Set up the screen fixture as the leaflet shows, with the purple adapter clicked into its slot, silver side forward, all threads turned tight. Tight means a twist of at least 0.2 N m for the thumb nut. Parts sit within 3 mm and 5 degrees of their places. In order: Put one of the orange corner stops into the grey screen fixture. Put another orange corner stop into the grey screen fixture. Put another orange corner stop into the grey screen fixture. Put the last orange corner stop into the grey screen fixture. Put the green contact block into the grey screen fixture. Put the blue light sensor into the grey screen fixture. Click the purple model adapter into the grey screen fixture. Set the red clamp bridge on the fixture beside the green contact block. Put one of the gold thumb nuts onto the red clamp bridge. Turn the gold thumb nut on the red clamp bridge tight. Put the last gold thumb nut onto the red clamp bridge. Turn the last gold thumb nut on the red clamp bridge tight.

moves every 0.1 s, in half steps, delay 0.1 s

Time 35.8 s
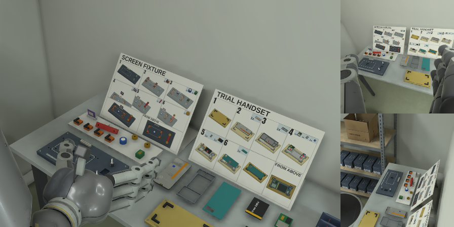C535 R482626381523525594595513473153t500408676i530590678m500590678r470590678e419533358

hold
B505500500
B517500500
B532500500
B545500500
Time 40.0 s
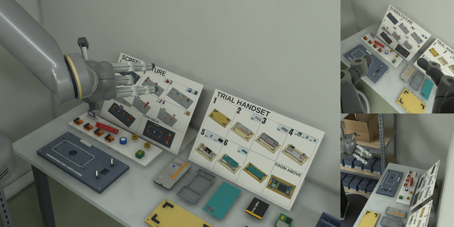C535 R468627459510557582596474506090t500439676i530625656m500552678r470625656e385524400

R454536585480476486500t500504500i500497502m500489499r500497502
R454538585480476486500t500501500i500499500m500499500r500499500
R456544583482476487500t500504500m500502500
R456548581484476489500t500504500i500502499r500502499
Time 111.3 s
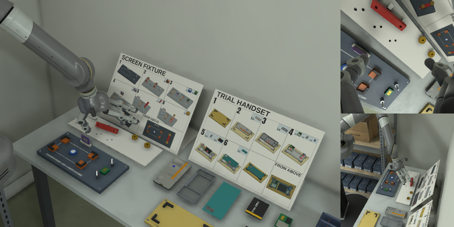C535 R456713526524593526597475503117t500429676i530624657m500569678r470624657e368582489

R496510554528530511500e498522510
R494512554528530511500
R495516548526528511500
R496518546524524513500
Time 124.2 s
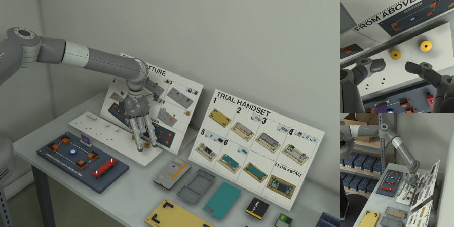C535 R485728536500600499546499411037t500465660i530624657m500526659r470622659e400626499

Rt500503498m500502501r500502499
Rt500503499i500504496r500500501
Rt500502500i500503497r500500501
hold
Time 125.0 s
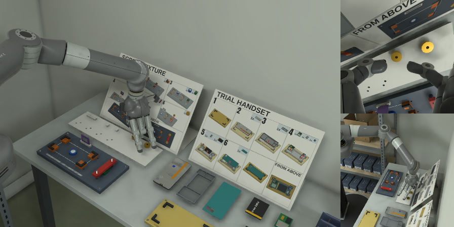C535 R485729536500600500546500411037t500469658i530619662m500528660r470623658e400627499

R500520500i500503497
R500532500i500503497r500502498
R500536500i500503497
R500530500i500503497
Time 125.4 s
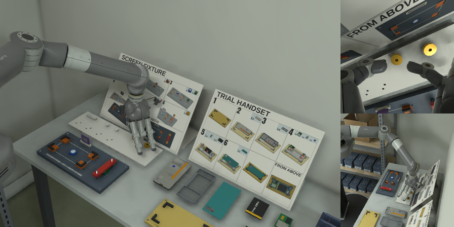C535 R485735536500600499546500411037t500469658i530617663m500528660r470623658e401630499

R500520500
R500512498i500505496
Ri500507495
Ri500507494
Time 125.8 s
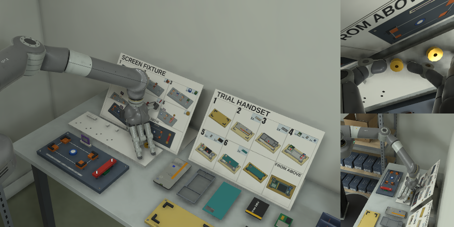C535 R484738537500600499546499411037t500469658i530618663m500528660r470623659e401632498

R500502500502502500500
Ri500504496
R500500500i500502498
Rt500505500m500495500r500502498
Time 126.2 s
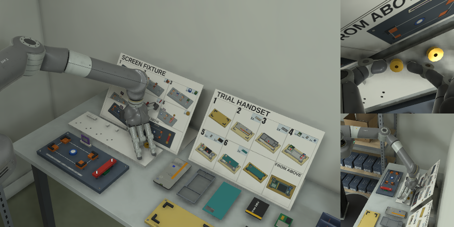C535 R485739536500600500546500411036t500469658i530624657m500528660r470623659e401632498

hold
Rm500495500
Rt500503500m500495500
Rt500503500m500495500
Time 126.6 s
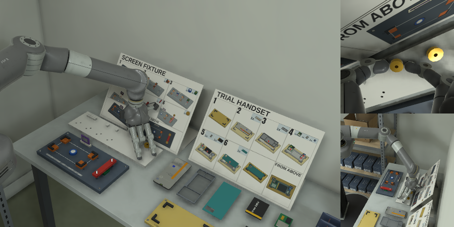C535 R485739536500600500546500411028t500473658i530625657m500524660r470622659e401632498

Rt500503500m500495500
Rt500504500m500495500
Rt500500499i500499501m500499499r500502498
Rt500501498i500495504m500496497r500499500
Rt500502498i500493506m500495497r500495504
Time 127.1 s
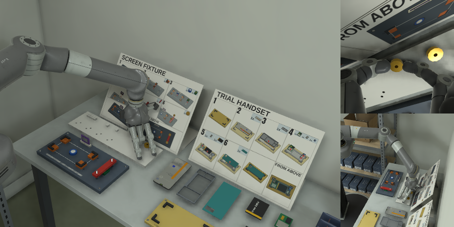C535 R485738536500600500546500411022t500475658i530624657m500520660r470622660e401632498

R500496500i500492506r500493506
R500490500t500504499i500492506m500495498r500492506
R498478498500494500500i500492506r500492505
R498462491500486500500i500492505r500494504e483474503
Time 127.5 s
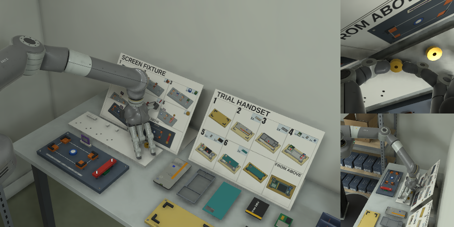C535 R485737536500600500546500411020t500475657i530615665m500519659r470613667e401630499

R493456482500474500500i500492505m500494498r500492505
R487458473500456500500i500492505r500492505
R484466465500440500500i500492505
R483472458500432500500i500492505r500496502
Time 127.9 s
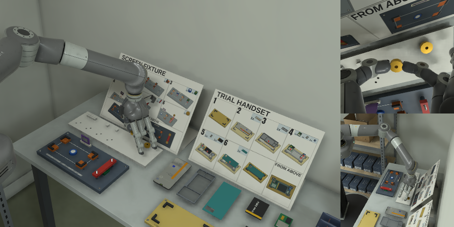C535 R483728532501600500568500427020t500476658i530605671m500519660r470604672e396620500

R482478454498430502500i500492504r500497501e484452499
R482480454498428502500r500497501e484454497
R482484456498428500500r500496502
R482486456498428500500i500498501r500495502
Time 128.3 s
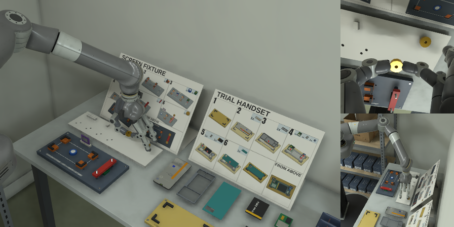C535 R479723522501600501596500472020t500476658i530596676m500519660r470599674e392608499

R480490454498428502500
R482492456498430502500e499454492
R482494456498430500500e499460492
R482496456500428500500e504454489
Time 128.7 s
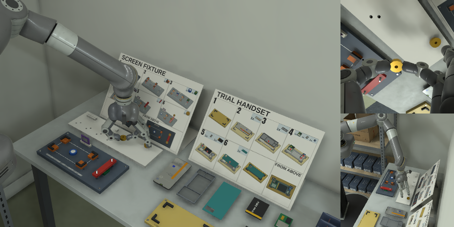C535 R475721512500600501596499527020t500476658i530595676m500519660r470595676e392597497

R482498454500428500500
R482500454498428500500
R481502458498432502500
R483506460498438502500e516470489
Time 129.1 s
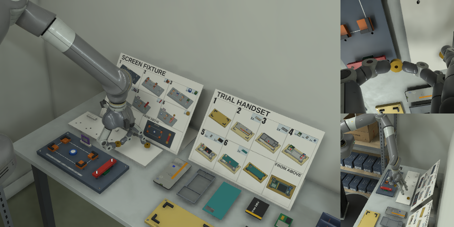C535 R470721502501600501568499574020t500476658i530595676m500519660r470595676e396587494

R486510465498444500500
R489514472498454500500
R491518480500468500500
R496522487500482500500
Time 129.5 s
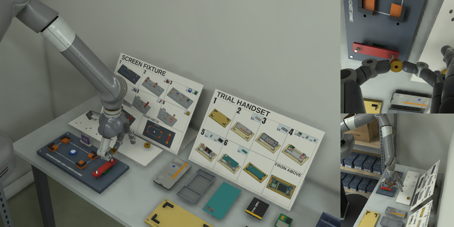C535 R468724495500600500534500594020t500476658i530595676m500519660r470595676e400583492

R499518494
R498510500
R498504502500500500500
R500500500
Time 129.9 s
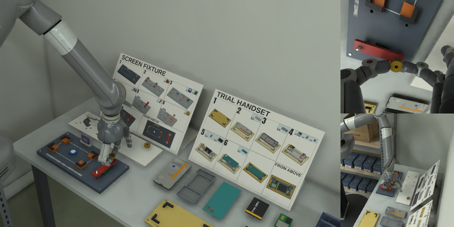C535 R467727494500600500529500596020t500476658i530595676m500519660r470595676e401584493

hold
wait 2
R500500500m500493497
R502502502t500504498
R502504502t500505498m500492496
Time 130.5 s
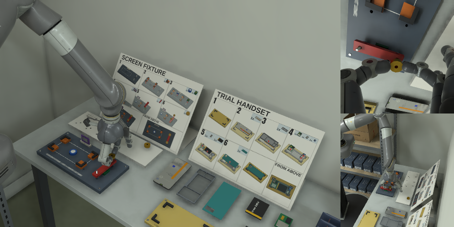C535 R467727494500600500529500596020t500476658i530595676m500518660r470595676e401584493

R500504500
R500506498m500492497
R500510498
R500510500
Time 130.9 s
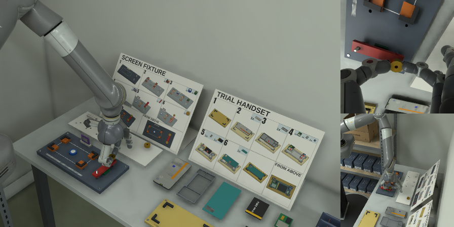C535 R467729494500600500529500596019t500476658i530595676m500518660r470595676e402586493

R500508500500502500500
R500504500500514500500e491512506
R500502500500532500500
R500500498500554500500
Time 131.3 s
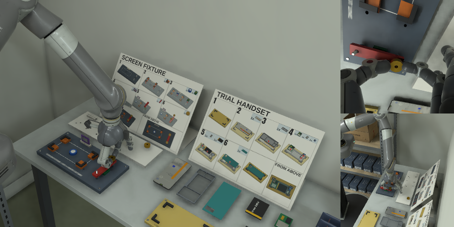C535 R467730494500600500541500591019t500476658i530595676m500518660r470595676e400588494

R502500498500574500500
R502500498500584500500e472530511
R500500498500588500500
R500500498500592500500
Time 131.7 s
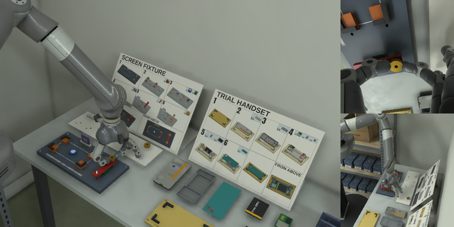C535 R467730494500600500586500551019t500476658i530595676m500518660r470595676e395594496

R500500498500592500500
R500500498500590500500e476530508
R500500498500590500500
R500502498500590500500
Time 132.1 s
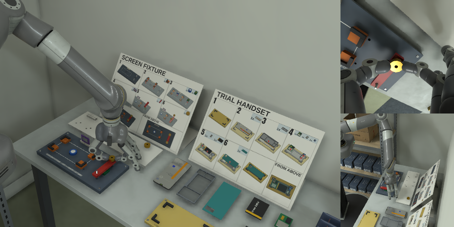C535 R467730494500600499599500483019t500476658i530595676m500518660r470595676e390600498

R498502498502592500500e475528505
R498500500502592500500
R498500500500590500500
R498500500500590500500
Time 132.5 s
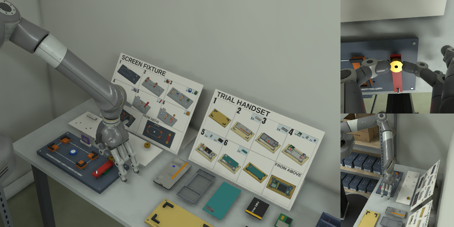C535 R467730493500600500564500423019t500476658i530595676m500518660r470595676e386605499

R498502500500590500500e481532503
R498500500500582500500
R498500500500568500500
R500502500500538500500
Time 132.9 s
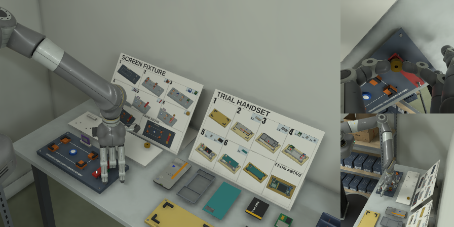C535 R467730493500600500508500400019t500476658i530595676m500518660r470595676e382611499

R500500500500512500500
R500500500
hold
Rt500504499m500494497
R500500500500494500500t500501500m500498499
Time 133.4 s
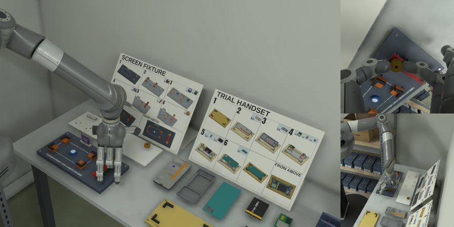C535 R467730493500600500502500400019t500476658i530595676m500518660r470595676e382611499

R500500500500484500500t500499500m500501500
R500502500500462500500t500498500m500502500
R500502500500438500500t500496500m500503500e508488499
R502500500500418500500t500496500m500503500
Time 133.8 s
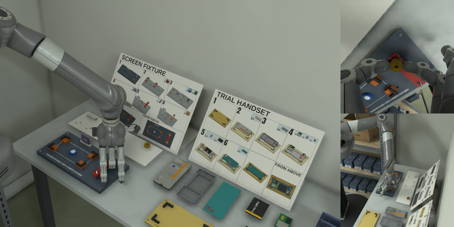C535 R467731493500600500531500405024t500473658i530595676m500521660r470595676e383609499

R502498500500406500500
R502498500500402500500t500499500e517472497
R502498500500400500500t500501500i500512494m500502500r500512494
R500500500500398500500i500519490m500502500r500520489
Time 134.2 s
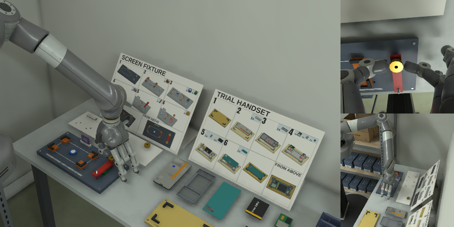C535 R467730493500600500587500451029t500471658i530597675m500523660r470597675e387603498

R500500502500398500500i500518489r500520488e536456490
R500500500500400502500i500513491r500516489e547446486
R500498502500400500500i500506495r500511491
R500498502500398500500i500507494r500507494
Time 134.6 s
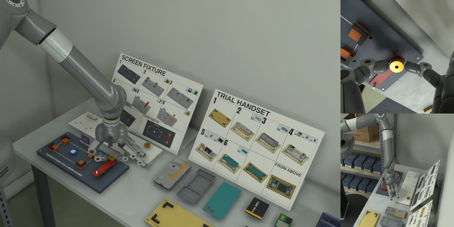C535 R467730494500600500596500526029t500472658i530615665m500525660r470620661e396592496

R498500500498398500500i500505496
R500500500500398500500r500502498e531472487
R500500500500396500500i500505496
R500500502500394500500i500505496r500501499
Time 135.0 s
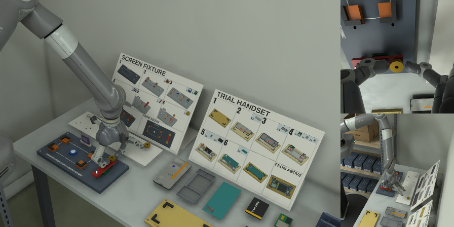C535 R467730494500600500549499587029t500472658i530620661m500525660r470624658e404585493

R498500500498394500500i500505495
R500498500498400500500i500504496e534474482
R500498500500410500500i500504496
R498500500500432500500
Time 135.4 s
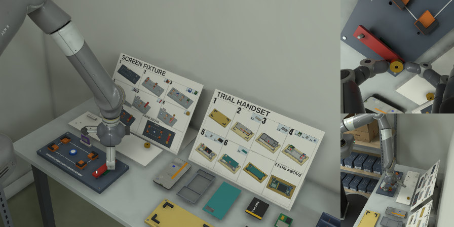C535 R467730494500600500474500597029t500472658i530621660m500525660r470624657e412579488

R500500500500468500500
R500500500
hold
hold
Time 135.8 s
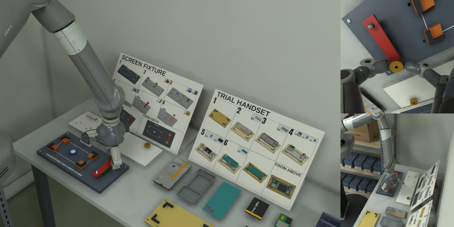C535 R467730494501600500460500592029t500472658i530621660m500525660r470624657e414578487

Rt500505500i500504497m500495500
R500500500500504500500
R500500500500510500500t500505500m500495500e489506506
R500500500500516500500t500499500m500499500
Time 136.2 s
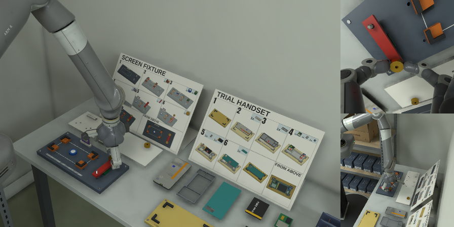C535 R467730494500600500464500593023t500475658i530624658m500521661r470624657e413578487

R500500500500532500500t500503498i500497502m500492496r500497503
R500500500500552500500t500508495i500493506m500486492r500493506
R500500500500574500500t500511494i500492506m500482490r500493506
R500500500500588500500i500492506r500492506e464528520
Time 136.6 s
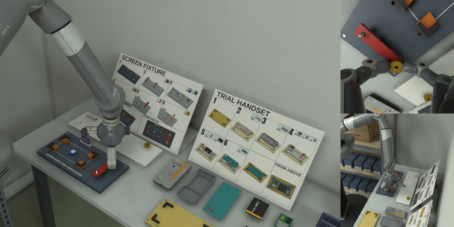C535 R467731494500600500502500600019t500477657i530618662m500518659r470619662e409581490

R500498500500592500500t500511495i500492506m500483491r500492506
R500498500500594500500i500492505r500492506e462530517
R500498498500594500500i500492505r500492505
R500498498500594500500t500511495i500492505r500492505
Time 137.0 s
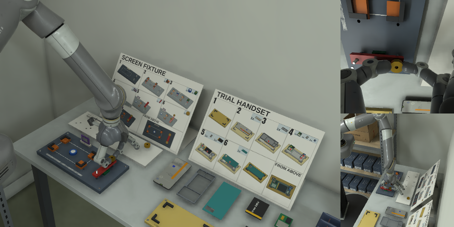C535 R467731494500600500567500574018t500477657i530608669m500518659r470609669e401588494

R500498498500594500500i500492505m500482491r500492505e469528513
R500498498500594500500i500492505r500492505
R500498500500594498500i500492504
R500498498502594498500
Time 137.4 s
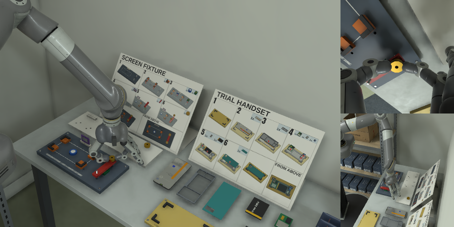C535 R467730494500600499600500510018t500477657i530599675m500518659r470600674e395594496

R500498498502594500500e474528507
R500500498500594500500i500498501
R500500498500594500500
R498498498500594500500
